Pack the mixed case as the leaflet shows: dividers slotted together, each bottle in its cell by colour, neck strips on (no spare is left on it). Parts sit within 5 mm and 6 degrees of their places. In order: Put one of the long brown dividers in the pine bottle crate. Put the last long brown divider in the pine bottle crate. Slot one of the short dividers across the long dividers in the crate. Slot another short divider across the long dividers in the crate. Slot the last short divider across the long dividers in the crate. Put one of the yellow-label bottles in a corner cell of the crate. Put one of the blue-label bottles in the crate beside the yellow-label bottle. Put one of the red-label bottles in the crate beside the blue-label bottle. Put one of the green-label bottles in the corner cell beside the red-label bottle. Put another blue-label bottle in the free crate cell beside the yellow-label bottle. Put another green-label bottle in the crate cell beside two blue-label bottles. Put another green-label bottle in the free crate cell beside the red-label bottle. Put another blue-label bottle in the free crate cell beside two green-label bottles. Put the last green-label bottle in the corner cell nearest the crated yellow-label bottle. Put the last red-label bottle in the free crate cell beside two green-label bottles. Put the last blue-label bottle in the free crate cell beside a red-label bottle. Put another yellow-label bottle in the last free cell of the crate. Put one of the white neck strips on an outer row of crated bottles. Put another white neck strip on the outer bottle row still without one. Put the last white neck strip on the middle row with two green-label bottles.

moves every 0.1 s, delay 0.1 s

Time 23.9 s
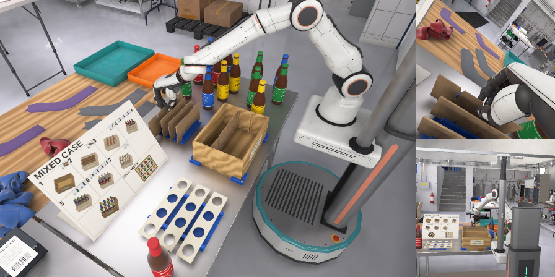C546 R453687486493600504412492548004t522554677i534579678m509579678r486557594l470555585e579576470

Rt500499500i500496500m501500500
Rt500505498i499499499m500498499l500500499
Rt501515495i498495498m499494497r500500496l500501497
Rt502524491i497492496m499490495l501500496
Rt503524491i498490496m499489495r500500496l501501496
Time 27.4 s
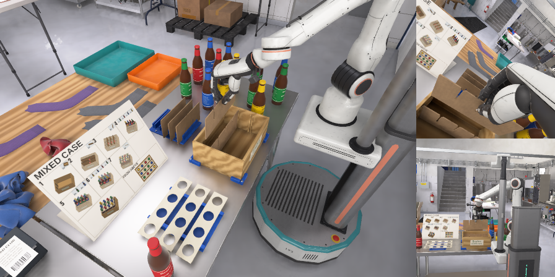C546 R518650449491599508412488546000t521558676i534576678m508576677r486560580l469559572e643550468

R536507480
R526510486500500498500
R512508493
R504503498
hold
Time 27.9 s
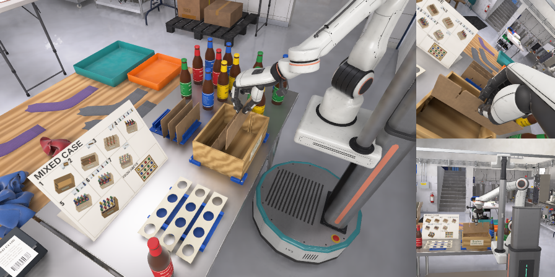C546 R535654440492599509412488546000t521558676i533576677m508576677r486561579l469559572e650550473

hold
R500505501500500497500
R500510501500500496500
R500510501
R500507501
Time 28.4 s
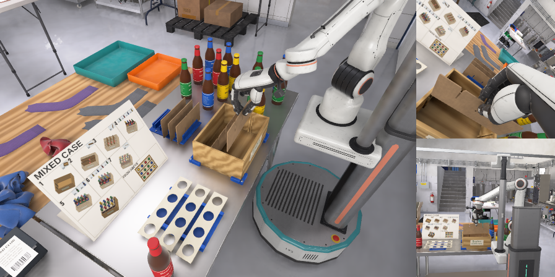C546 R535656440496600509412493546000t521558676i533576677m508576677r486561579l469559572e648550471

R501506501
R501505501499500501500
R501503502498500501500
R501502502498500501500
R501503502498500502500
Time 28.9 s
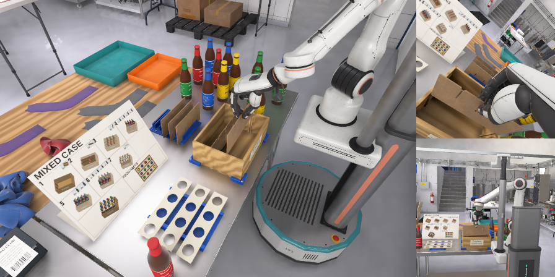C546 R535659440496600508412493547000t521558676i533576677m508576677r486561579l469559572e647550471

R502505503497501502500
R502505503
R502506503499500501500
R502509502
R501510501
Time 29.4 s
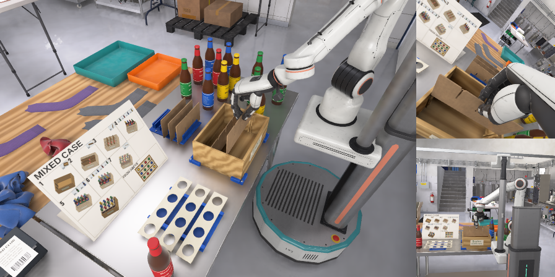C546 R535662441494600504412493547000t521558676i533576677m508576677r486561579l469559572e648550471

R500506501
R501502501
hold
hold
R501511501t501522491i498489496
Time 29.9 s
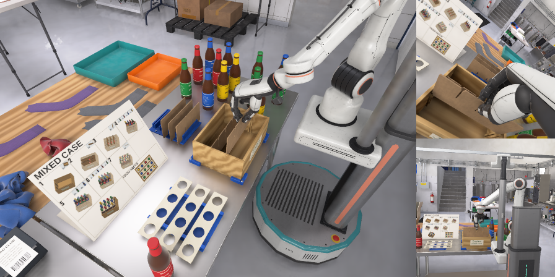C546 R536666441493600504412492547000t521558676i533576677m508576677r486561579l469559572e647550470

R500524501
R500532501
R500531501
R501529501
R501526501
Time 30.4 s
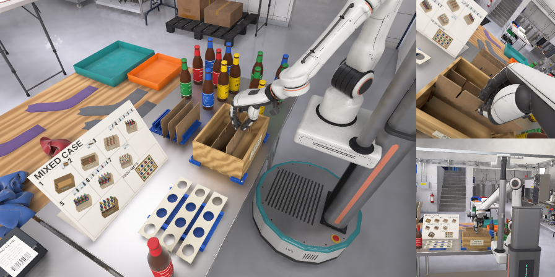C546 R535678441494600504412493547000t521558676i534576677m508576677r486561579l469559572e639550466

R501519501
R501513501
R501507501
hold
hold
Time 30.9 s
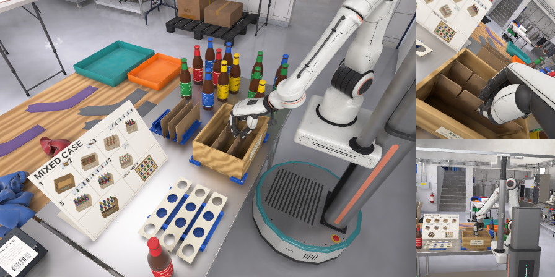C546 R535687441494600504412492547000t521558676i534576677m508576677r486561579l469559572e631550462

Rt501517494i498492497m500492496
Rt500506498i499497499m500497499
Rt500499500i500501500m500501500
Rt500499500i500501500
Rt500498500i500502500m500502500
Rt500498500i500502500m500502500
Rt500495500i500505500m500505500r500499502l500499502
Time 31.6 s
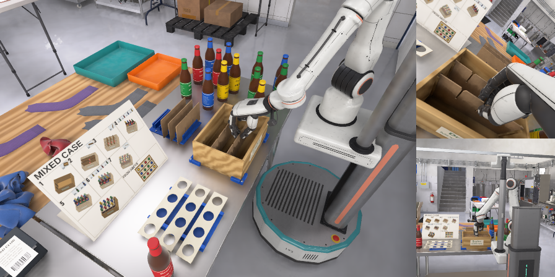C546 R535688441494600504412492547002t521555676i534578678m508578677r486561579l469559572e631550462

Rr500496504
Rr500497509l501497507
Rt501498500m500502500r500499506l501498504
R501497501i500501500r500500504l501498508
R501487501r500500503
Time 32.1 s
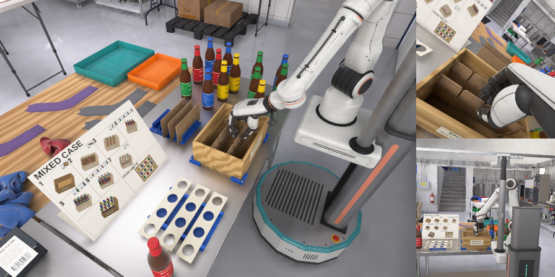C546 R535688441494600504412493547012t521550676i534583678m508583677r486557587l469556578e631550462

R500476501l501499505
R496472503r500500503
R490476506r500500503l501500502
R478484513r500500503
R466491520
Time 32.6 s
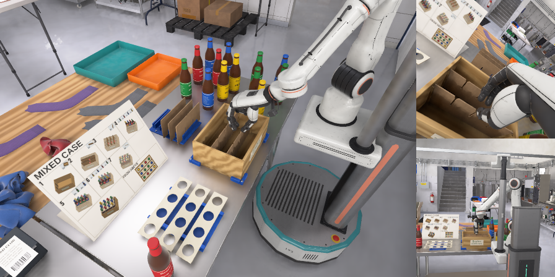C546 R533677442493600504412492547013t521550676i534583678m508584677r486557591l470555584e638550466

R459497524
R457499525r500500501
R457499525
R456499526
R457499526
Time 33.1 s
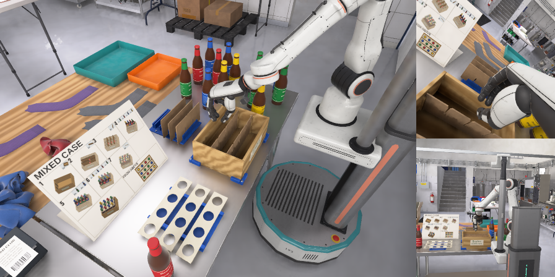C546 R511675454495600504412494547013t521550676i534583678m508584677r486557594l470555585e625551463

R457499525
R457499525
R457499525
R458499525
R458499524
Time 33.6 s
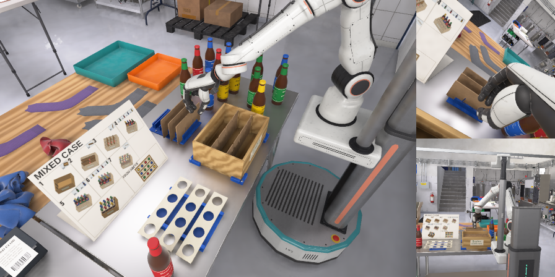C546 R487675467495600504412494547013t521550676i534583678m508584677r486557594l470555585e607557464

R457501525
R459503524500501502500
R468506519
R478508512
R490506506
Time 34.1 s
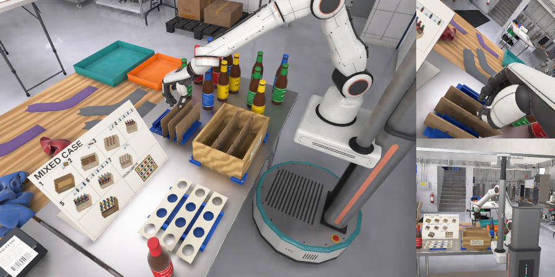C546 R465677479495600503412494548013t521550676i534583678m508584677r486557594l470555585e590566467

hold
hold
hold
R501499500
hold
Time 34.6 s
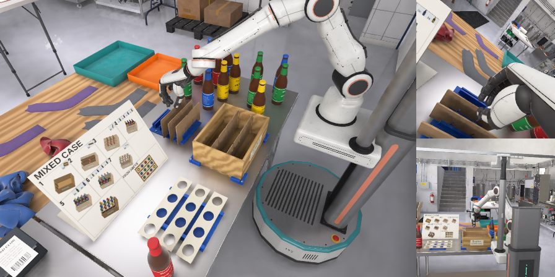C546 R462679481494600504413493548013t521550676i534583678m508584677r486557594l470555585e588568468

R501503500500500501500
R501511500
R502517501
R501517501
R501512501
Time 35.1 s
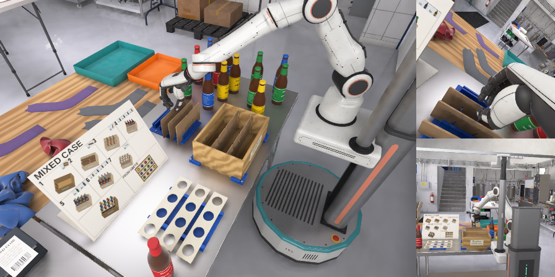C546 R462683481493600504413492548013t521550676i534583678m508584677r486557594l470555585e586569468

hold
R502500500
hold
hold
hold
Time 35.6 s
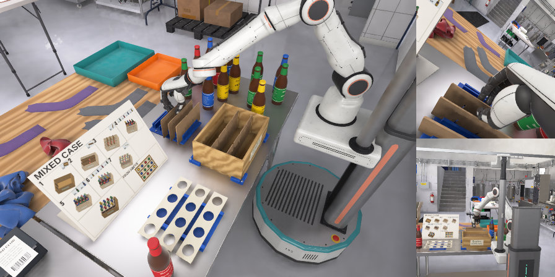C546 R462687481493600504413492548013t521550676i534583678m508584677r486557594l470555585e585570468

Rt500504500i500496500m501496500
hold
Ri500496500m500496500
Rt500503500i500496500m500496500
Rt500503500i500496500m500496500
Rt500503500i500496500m500496500
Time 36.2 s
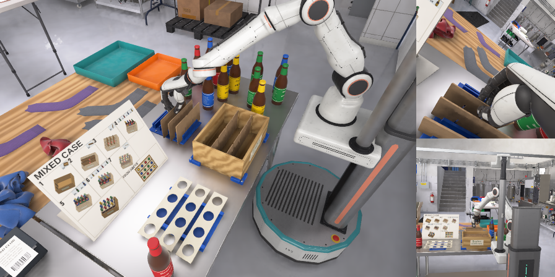C546 R462687481493600504413492548003t522554676i534578678m509578678r486557594l470555585e585570468

Rt500499500m500499500
Rt501508497i499497498m499497498r500500498l500500498
Rt502518494i498493497m499493496r500500496l500500496
Rt502525491i497491496m499490495r500500496l501500496
Rt502522491i498490496r500500496l501501496
